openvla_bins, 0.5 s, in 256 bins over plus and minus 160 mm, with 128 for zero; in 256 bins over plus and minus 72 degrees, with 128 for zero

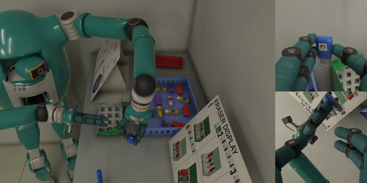R -134 111 945, 97 13 -19, 17 11 98, 39, tips 0 -29 145, 12 28 147, -12 28 147. L -18 166 937, -17 79 59, -98 -22 1, 20, tips 0 24 143, 12 -14 156, -12 -12 156. Base. Camera 862, 2 -76 -65

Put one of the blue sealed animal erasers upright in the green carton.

136 129 126 128 128 128 80 128 128 128 128 128 128 128 128 128 108 108 124 156 59 98 10 128 128 128 128 128 128 128 128 128 128 128 128
